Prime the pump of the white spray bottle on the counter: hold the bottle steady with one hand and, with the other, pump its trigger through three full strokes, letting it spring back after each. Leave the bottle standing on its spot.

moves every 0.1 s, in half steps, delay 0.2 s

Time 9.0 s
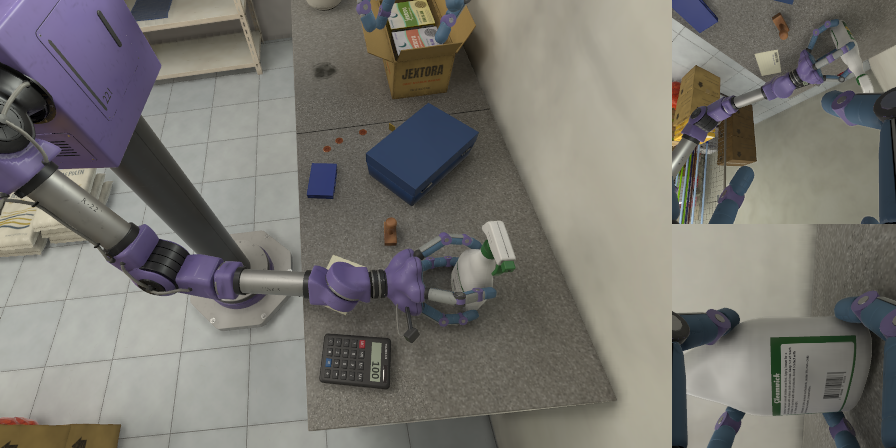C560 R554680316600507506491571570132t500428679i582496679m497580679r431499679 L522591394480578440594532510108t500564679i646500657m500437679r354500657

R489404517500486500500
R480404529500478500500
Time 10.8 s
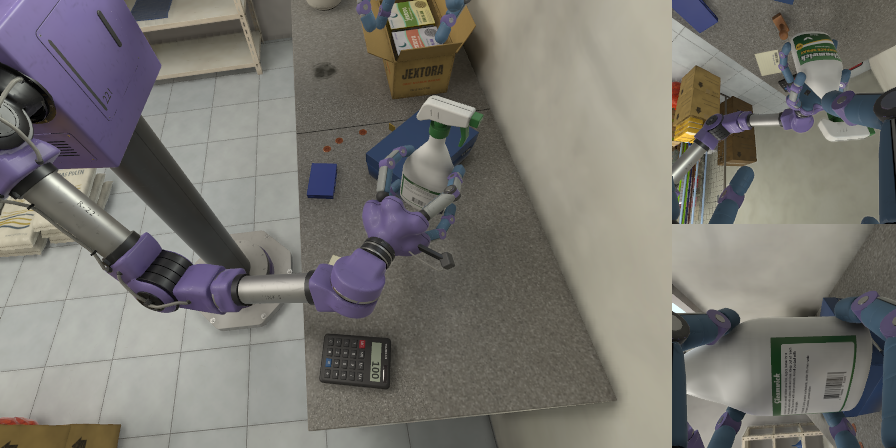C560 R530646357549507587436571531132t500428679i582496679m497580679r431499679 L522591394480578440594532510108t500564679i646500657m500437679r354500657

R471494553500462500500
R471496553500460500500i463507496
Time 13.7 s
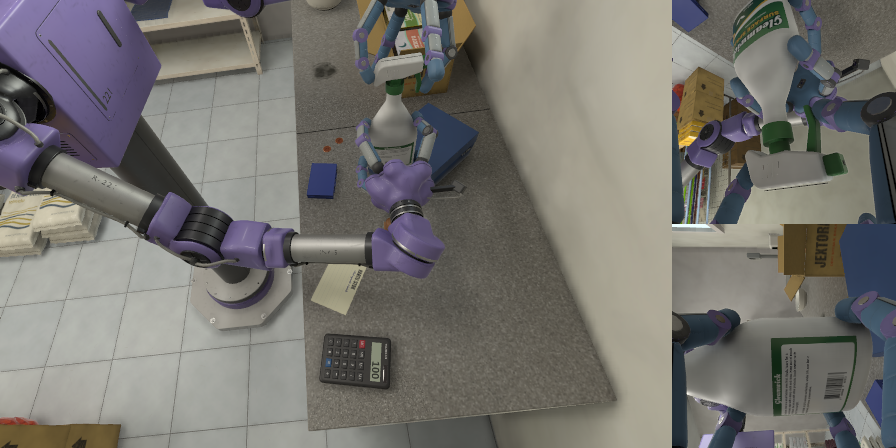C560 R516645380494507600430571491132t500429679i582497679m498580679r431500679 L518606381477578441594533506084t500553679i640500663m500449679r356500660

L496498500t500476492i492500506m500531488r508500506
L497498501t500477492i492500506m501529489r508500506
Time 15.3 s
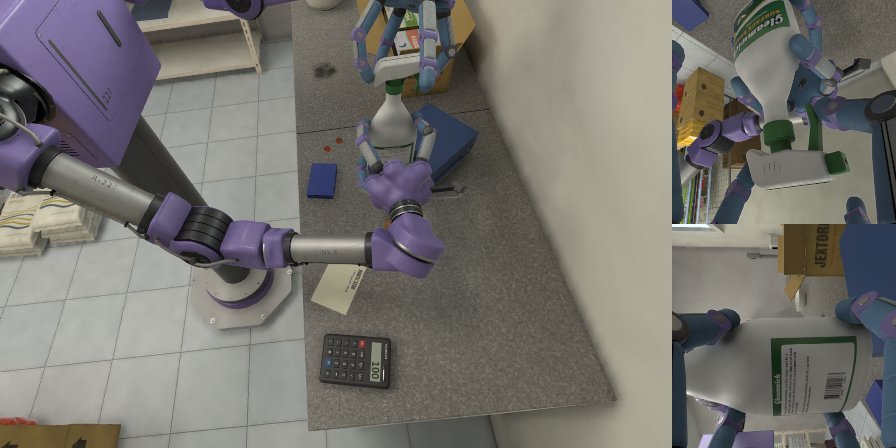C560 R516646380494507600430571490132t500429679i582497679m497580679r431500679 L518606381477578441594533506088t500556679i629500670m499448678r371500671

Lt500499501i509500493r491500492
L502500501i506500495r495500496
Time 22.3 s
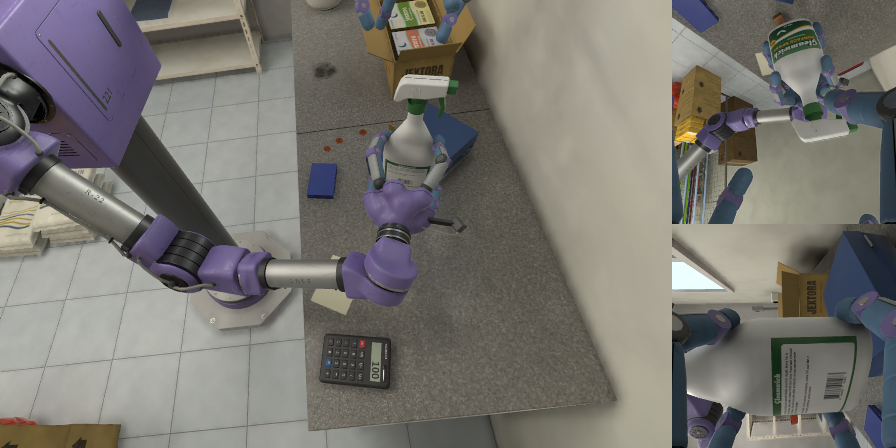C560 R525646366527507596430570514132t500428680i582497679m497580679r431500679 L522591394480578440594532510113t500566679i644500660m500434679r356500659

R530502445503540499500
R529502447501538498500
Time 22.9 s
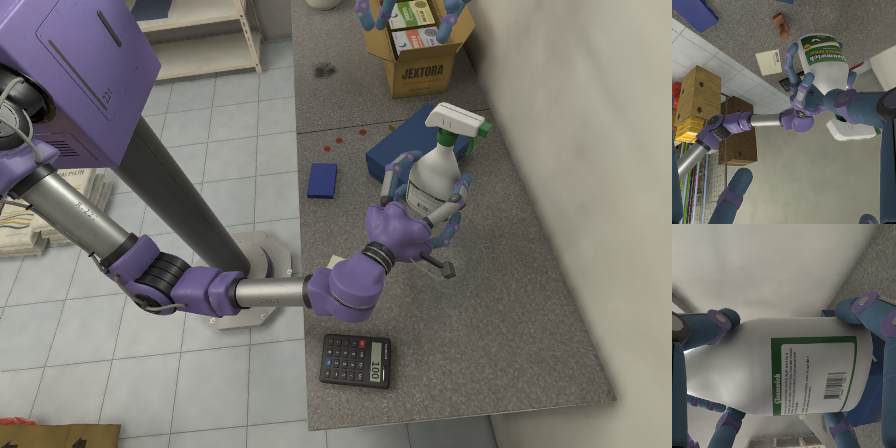C560 R536647347566507575443570543132t500428680i582497679m497580679r431500679 L522591394480578440594532509113t500566679i644500660m500434679r356500659

R531510448498540499500
R530514449500538500500
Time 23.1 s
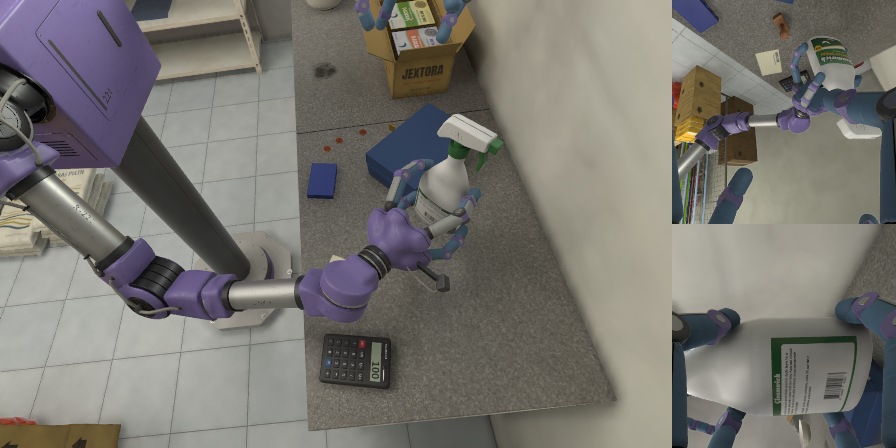C560 R540648341576507565450570551132t500428680i582497679m497580679r431500679 L522591394480578440594532509113t500566679i644500660m500434679r356500659

R530516449500538500500
R533524448500540500500r521502497
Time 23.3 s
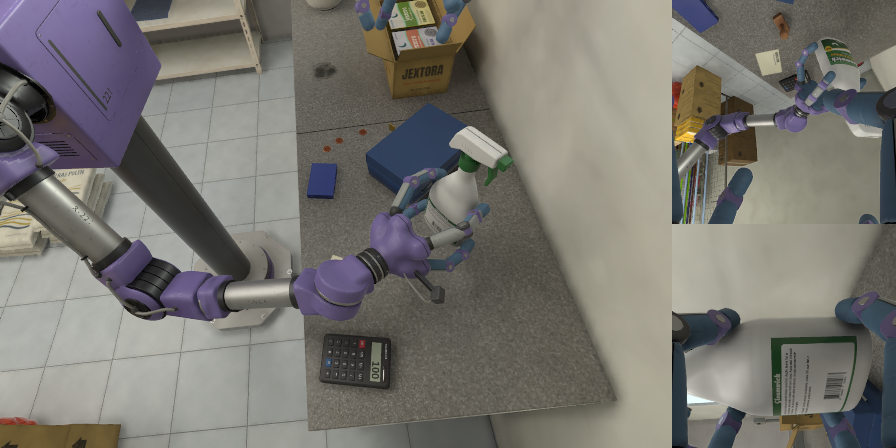C560 R542649337582507557455570555132t500428680i582497679m497580679r431500679 L522591394480578440594532509113t500566679i644500660m500434679r356500659

R533532448498540499500
R530548449498538499500m508462495
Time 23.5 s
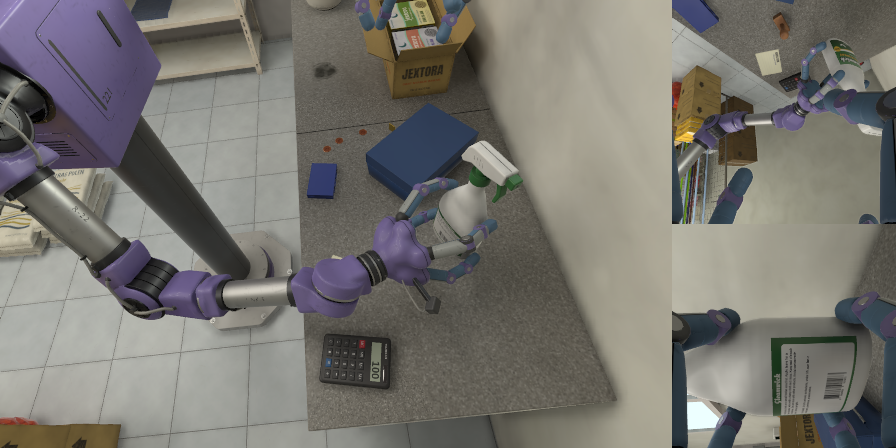C560 R547651329590508543465570562132t500428680i582497679m497580679r431500679 L522591394480578440594532509113t500566679i644500660m500434679r356500659

R528568455499536497500
R522584464498530499500
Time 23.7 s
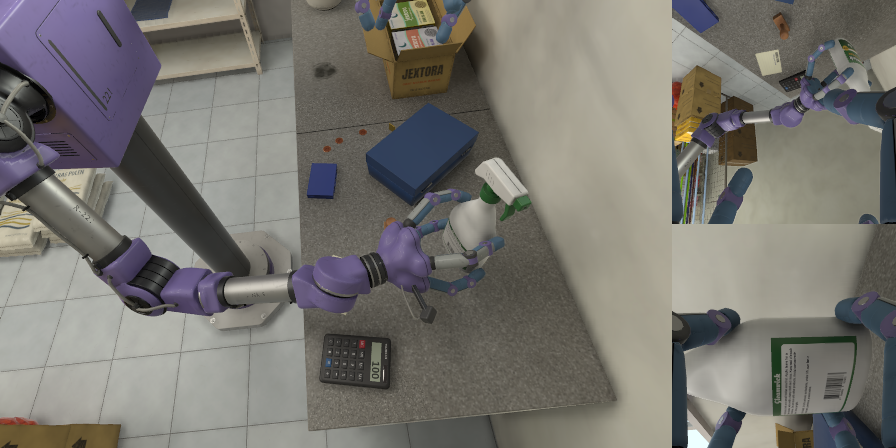C560 R550655323595508530474570566132t500428680i582497679m497580679r431500679 L522591394480578440594532510113t500566679i644500660m500434679r356500659

R516590476498522499500i462511496
R509578486500512500500
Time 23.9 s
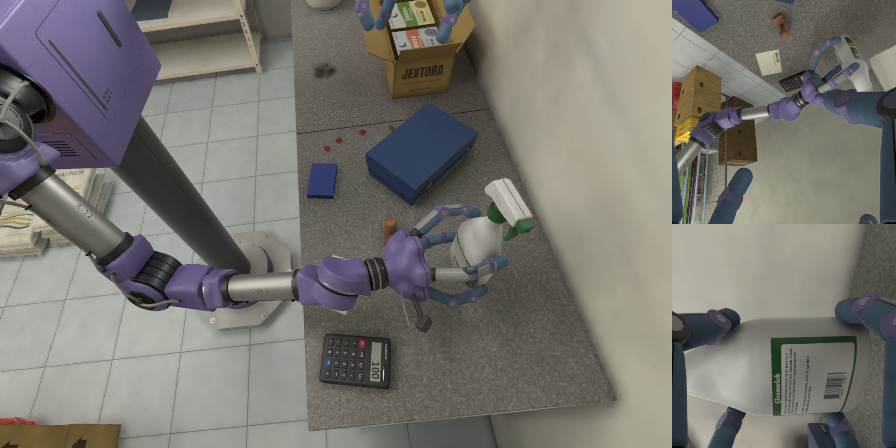C560 R553663319598507519482570569132t500428680i582497679m497580679r431500679 L522591394480578440594532510113t500566679i644500660m500434679r356500659

R505562493500506500500i461511496
R503542497i461511495
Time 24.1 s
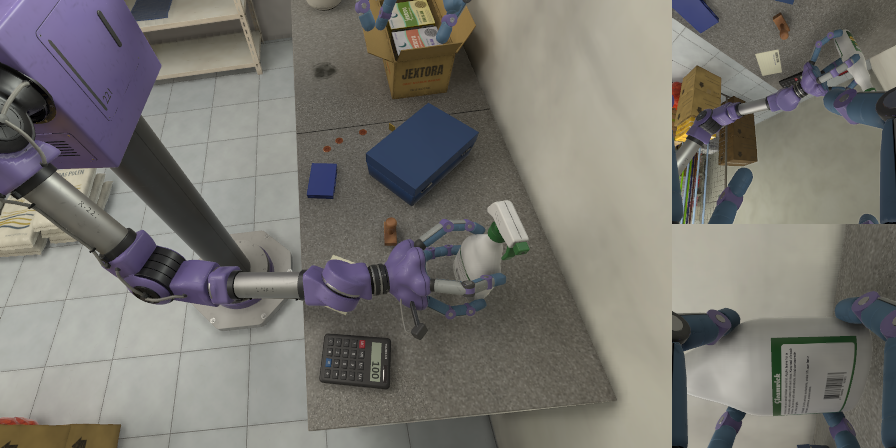C560 R554672316599507512487570570132t500428680i582497679m497580679r431500679 L522591394480578440594532510113t500566679i644500660m500434679r356500659

R503532499497502501500i460511495
R500522500
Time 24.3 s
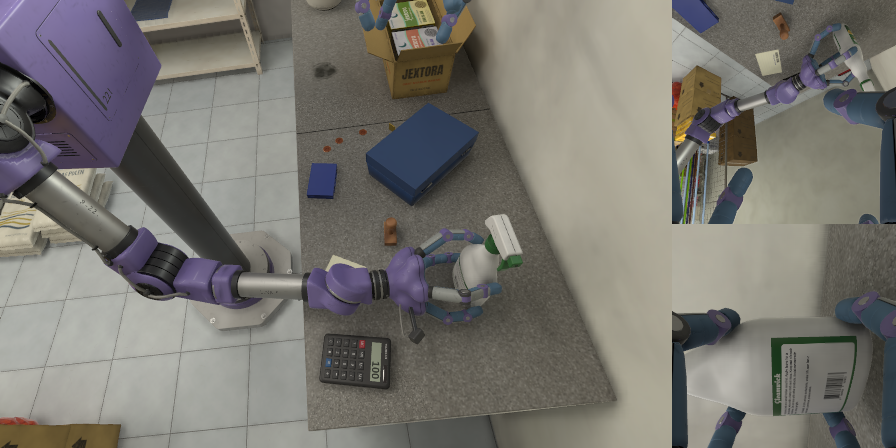C560 R555678315599507511488570570132t500428680i582497679m497580679r431500679 L522591394480578440594532510113t500566679i644500660m500434679r356500659

R500512500i461511495
R500506500
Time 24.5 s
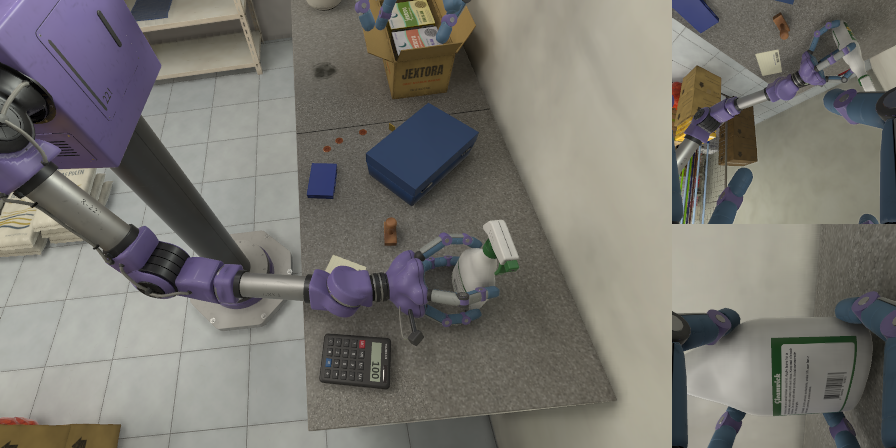C560 R555680315599507510488570570132t500428680i582497679m497580679r431500679 L522591394480578440594532510113t500566679i644500660m500434679r356500659

hold
Ri460511495
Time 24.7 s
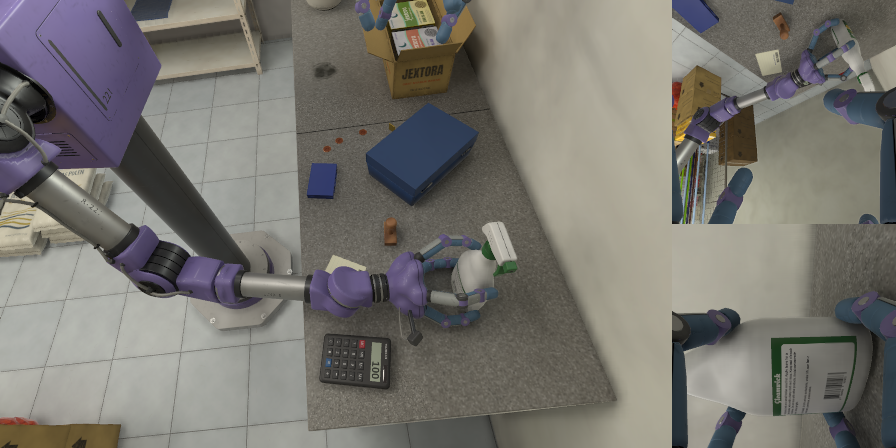C560 R555682315599507510488571570132t500428680i582497679m497580679r431500679 L522591394480578440594532509113t500566679i644500660m500434679r356500659

hold
hold
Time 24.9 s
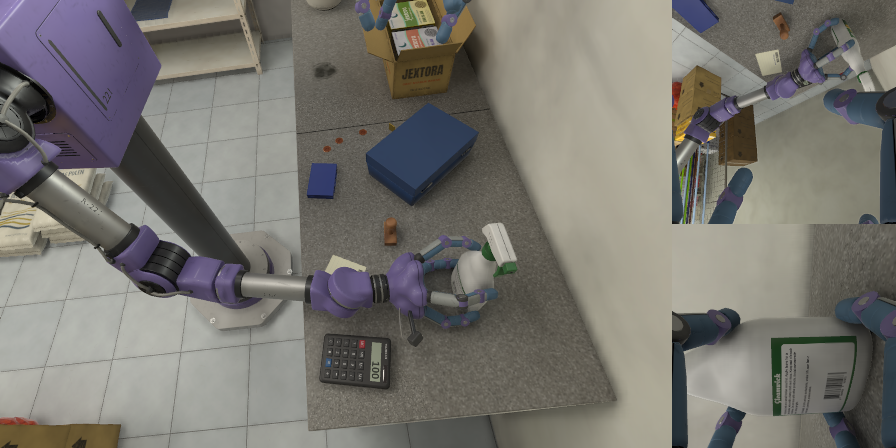C560 R555682315599507510488571570132t500428680i582497679m497580679r431500679 L522591394480578440594532509113t500566679i644500660m500434679r356500659

R500498500i461511495
R500500500
hold
Ri460511495
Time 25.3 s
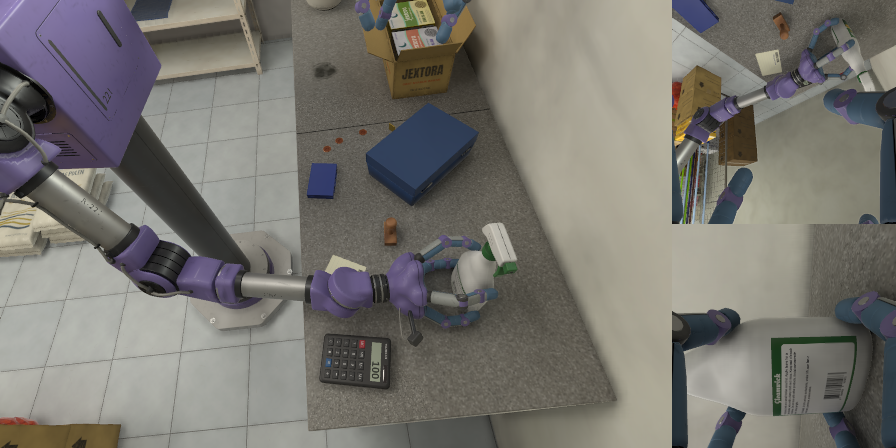C560 R555682315599507510488571570132t500428680i582497679m497580679r431500679 L522591394480578440594532509113t500566679i644500660m500434679r356500659

hold
hold
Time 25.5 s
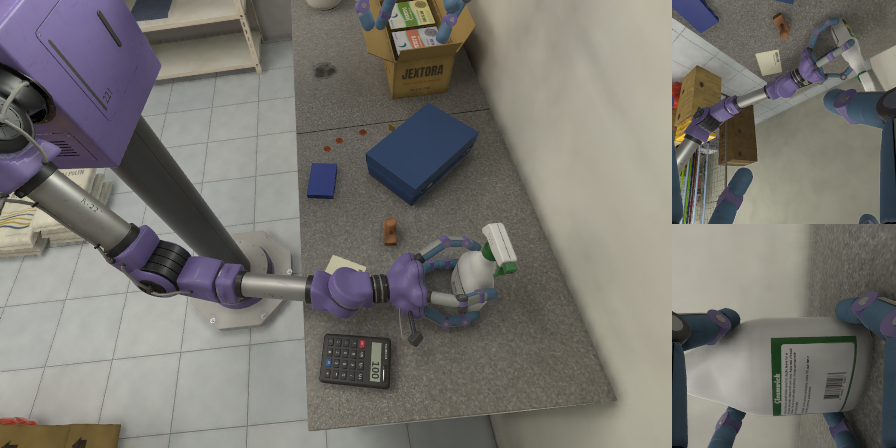C560 R555683315599507510488571570132t500428680i582497679m497580679r431500679 L522591394480578440594532509113t500566679i644500660m500434679r356500659

R497500501i461511495
R498502499
hold
R500502500i460512495
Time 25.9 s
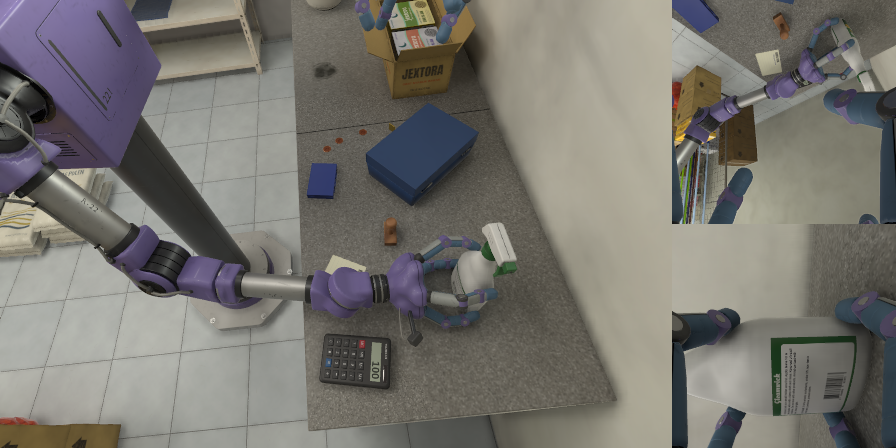C560 R555683315599507510488571570132t500428680i582497679m497580679r431500679 L522591394480578440594532509113t500566679i644500660m500434679r356500659

hold
Ri461512496
hold
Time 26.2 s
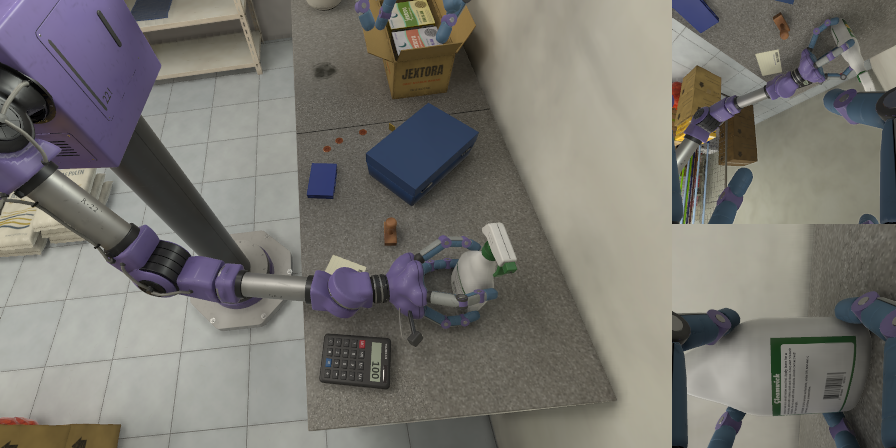C560 R555683315599507510488571569132t500428680i581497679m497580679r431499679 L522591394480578440594532509113t500566679i644500660m500434679r356500659

Rt500504500i481504500m504480499r511501499
R498500499t500501500i501500500m501500500r501500500
R498496499t500498500i502500500m500502500r498500500
R498494499t500496500i504501500m500504500r496500500
R500494500t500486500i510502500m501510500r484500500
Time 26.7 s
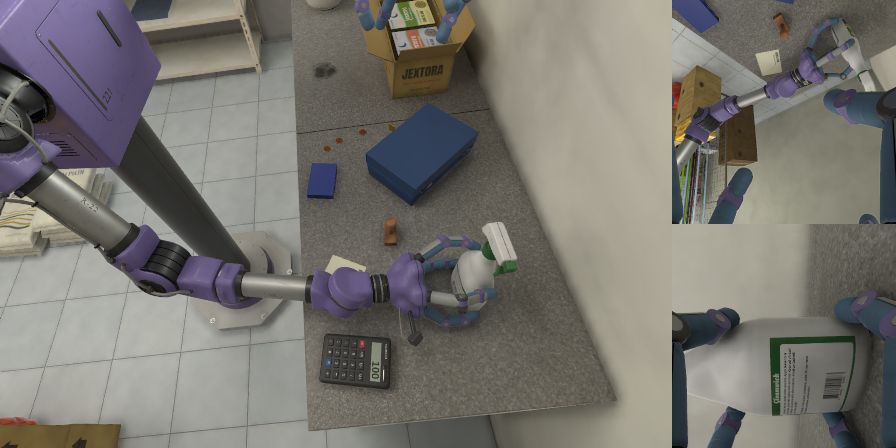C560 R555683315599507510488571569134t500427680i583496679m497581679r430500680 L522591394480578440594532509113t500566679i644500660m500434679r356500659

R500492500t500477499i522503499m502524499r471500499
R500494500t500477500i524502499m503523500r470500499
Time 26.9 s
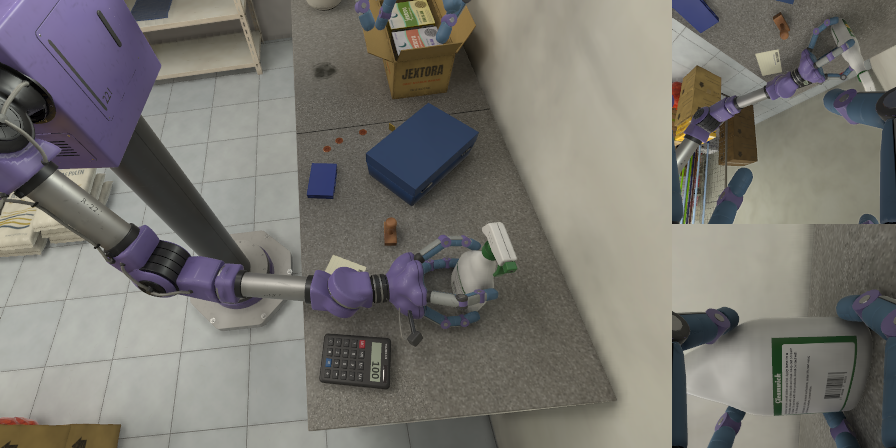C560 R555682315599507510488571570138t500426680i585496679m497583679r429500679 L522591394480578440594532509113t500566679i644500660m500434679r356500659

R500494500t500484499i514502499m502514499
R500498500t500490499m502503499r492500499
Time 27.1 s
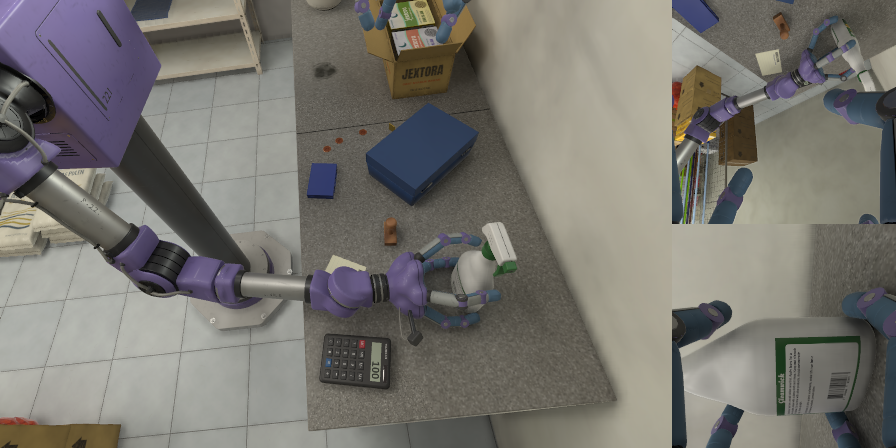C560 R555681315599507510488571570169t500409680i599498679m498598679r409500680 L522591394480578440594532509113t500566679i644500660m500434679r356500659

R498498499t500494499m502501499
R498496499i503502499
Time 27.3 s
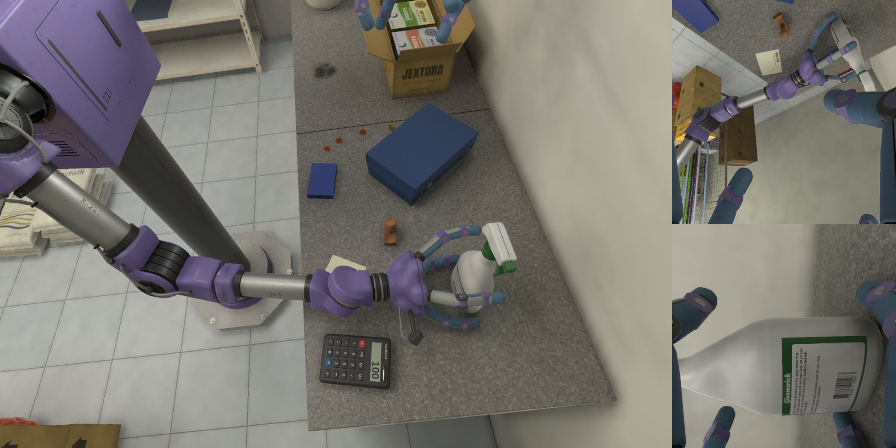C560 R555680315599507510488571570186t500399679i606498679m499604680r397500679 L522591394480578440594532509113t500566679i644500660m500434679r356500659

R500496500t500499500i503502499
R498494499t500501500m500499500
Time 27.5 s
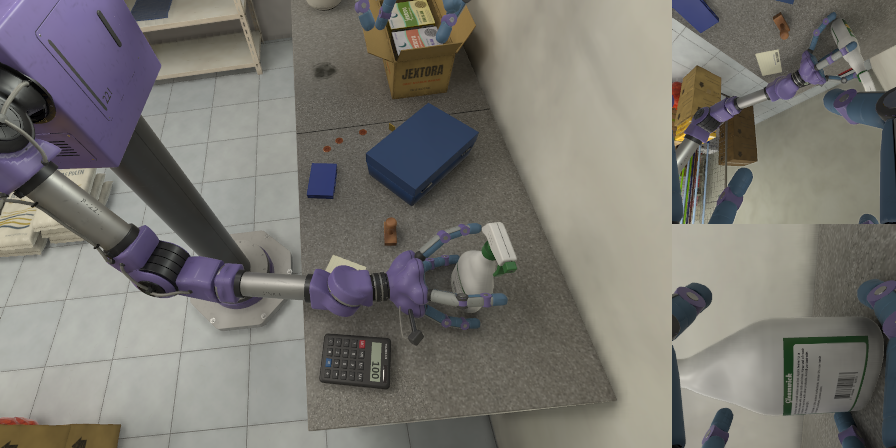C560 R555680315599507510488571570189t500396679i606499679m499604679r396500679 L522591394480578440594532509113t500566679i644500660m500434679r356500659

R490492498m500499500
R475488497i498500500
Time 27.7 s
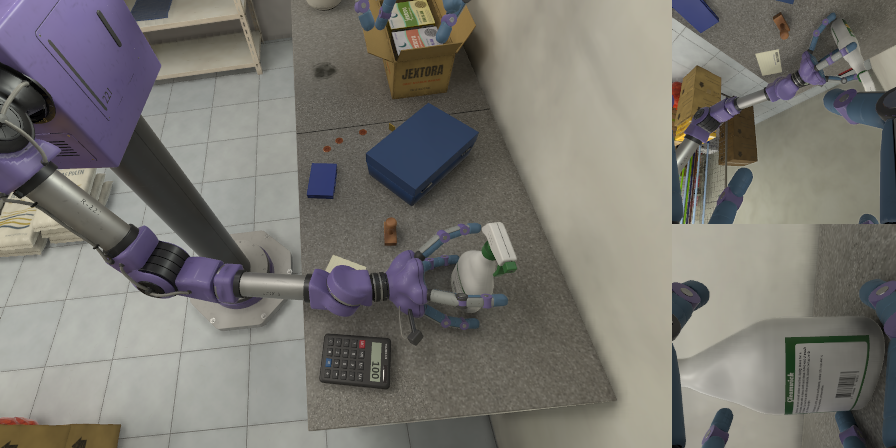C560 R555680315599507510488571570191t500394679i608500679m500605679r396500679 L522591394480578440594532509113t500566679i644500660m500434679r356500659

R461482496i496500500
R446474494i496499500
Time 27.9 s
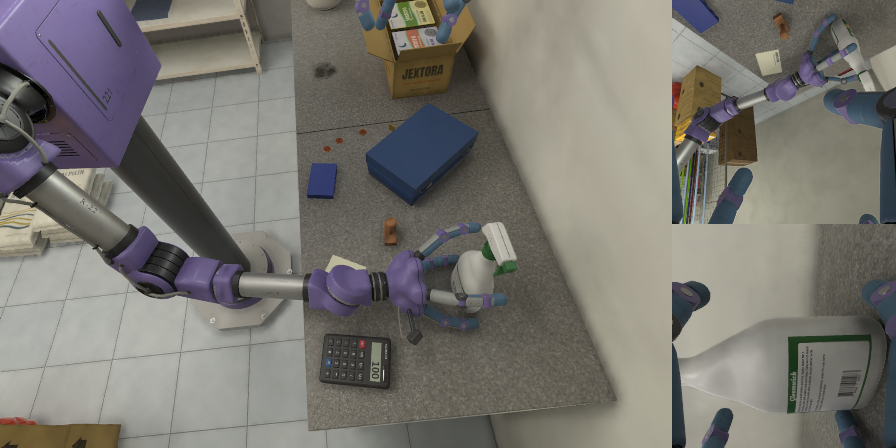C560 R553679315599507510488571570189t500395679i608501678m500604679r396500679 L522591394480578440594532509113t500566679i644500660m500434679r356500659

R436470493
R430468492
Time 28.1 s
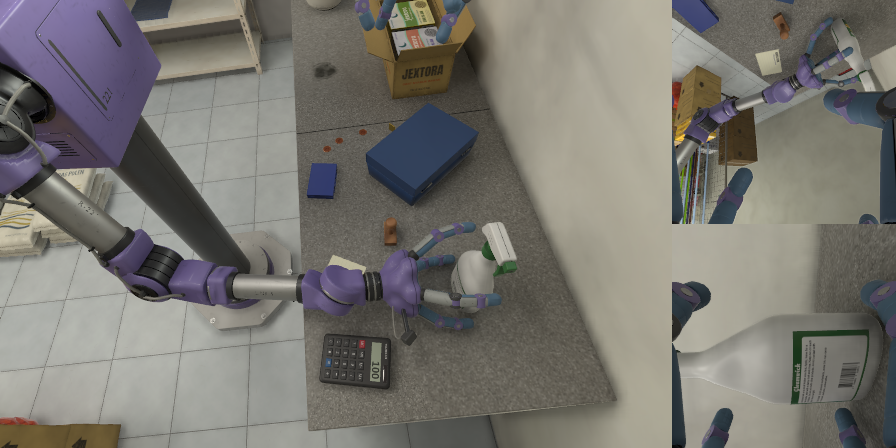C560 R549677315599507510488571570189t500396679i605501679m500604679r396500679 L522591394480578440594532509113t500566679i644500660m500434679r356500659

R428468492
R432468493
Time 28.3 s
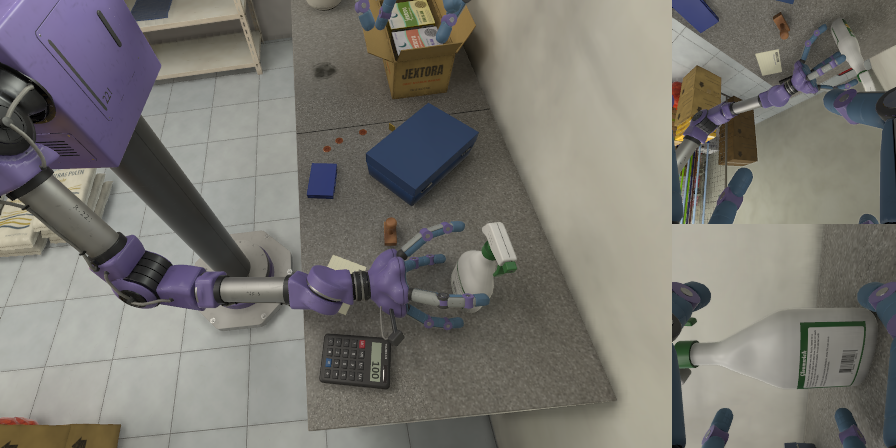C560 R544674314599507510488571570189t500396679i604500679m500604679r396500679 L522591394480578440594532509113t500566679i644500660m500434679r356500659

R440472494
R452478497
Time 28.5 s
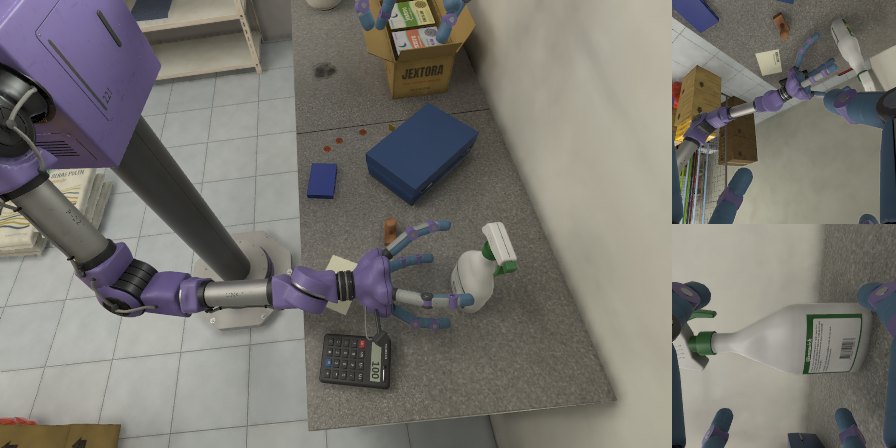C560 R534670313599507510488571569189t500396679i604500678m500604679r396500679 L522591394480578440594532509113t500566679i644500660m500434679r356500659

R468484499
R484490498
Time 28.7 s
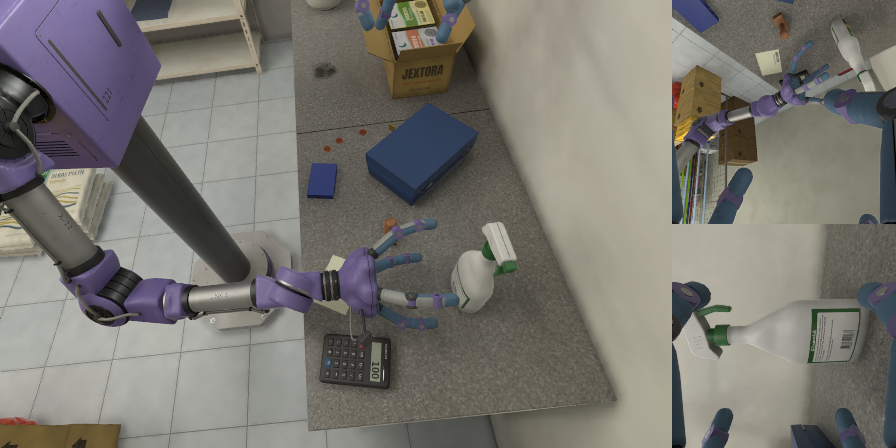C560 R530668313599507510488571570189t500396679i604500678m500604679r396500679 L522591394480578440594532509113t500566679i644500660m500434679r356500659

hold
R498500499
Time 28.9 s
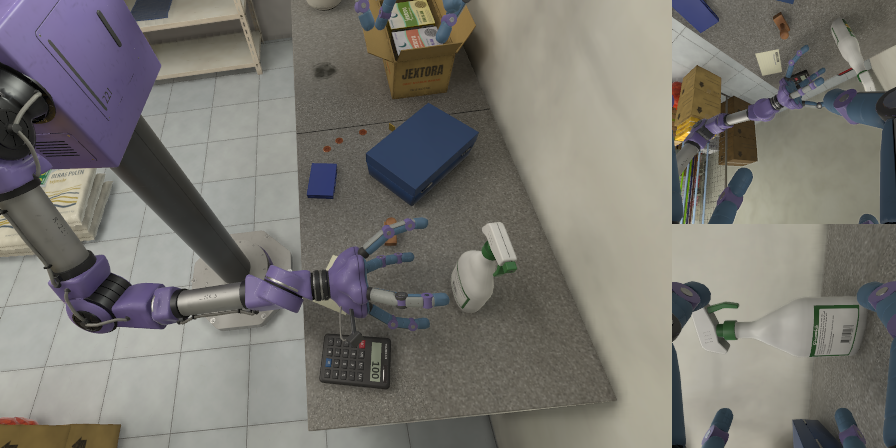C560 R526667313599507510488571570189t500396679i604500678m500604679r396500679 L522591394480578440594532509113t500566679i644500660m500434679r356500659

hold
hold
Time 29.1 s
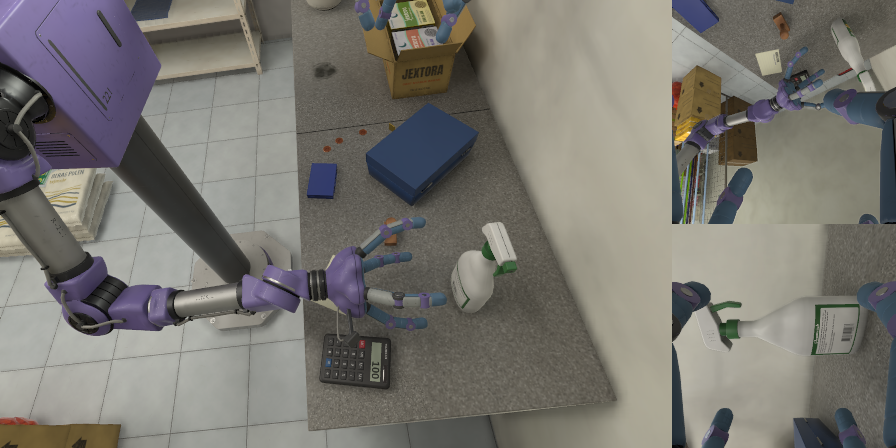C560 R525666312599507510488571570189t500396679i604500678m500604679r396500679 L522591394480578440594532509113t500566679i644500660m500434679r356500659

hold
hold
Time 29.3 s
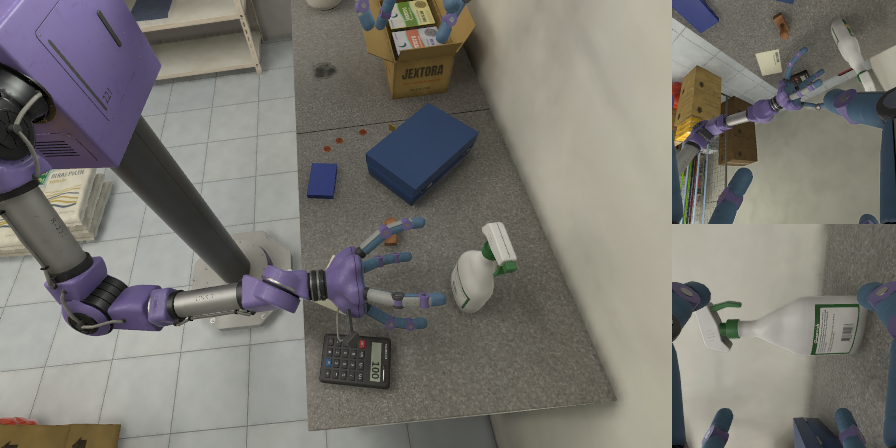C560 R525666312599507510488571570189t500396679i604500678m500604679r396500679 L522591394480578440594532509113t500566679i644500660m500434679r356500659

hold
hold
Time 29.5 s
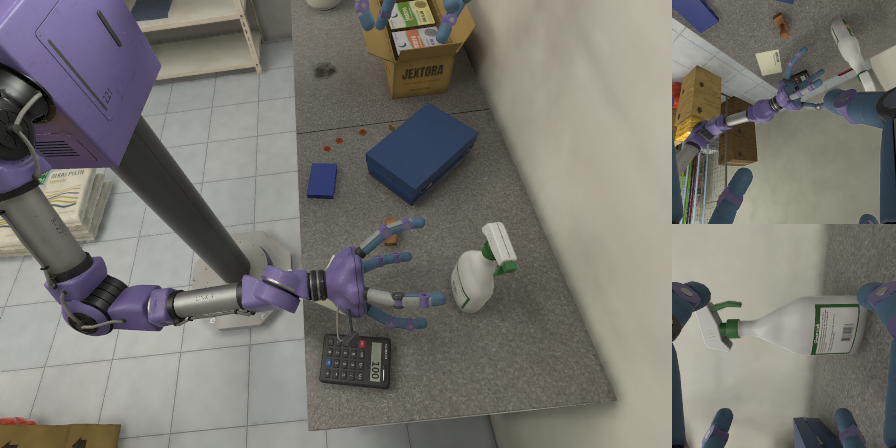C560 R525666312599507510488571570189t500396679i604500678m500604679r396500679 L522591394480578440594532509113t500566679i644500660m500434679r356500659

hold
hold
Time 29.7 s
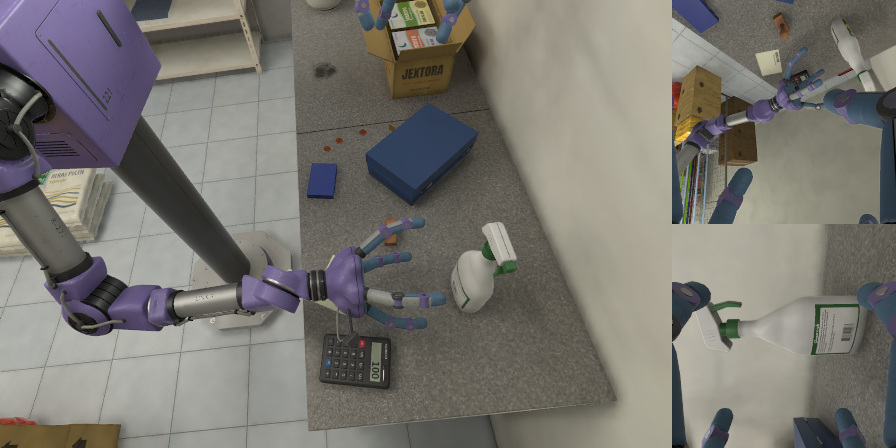C560 R525666312599507510488571570189t500396679i604500678m500604679r396500679 L522591394480578440594532509113t500566679i644500660m500434679r356500659

hold
hold
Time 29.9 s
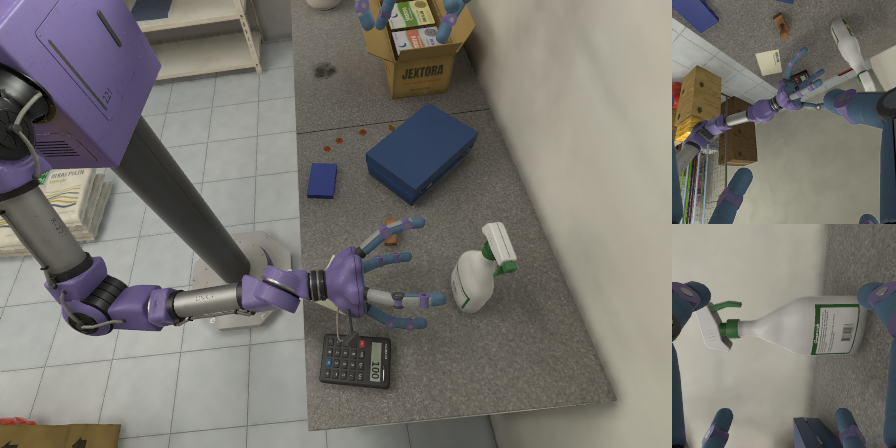C560 R525666312599507510488571570189t500396679i604500678m500604679r396500679 L522591394480578440594532509113t500566679i644500660m500434679r356500659

done
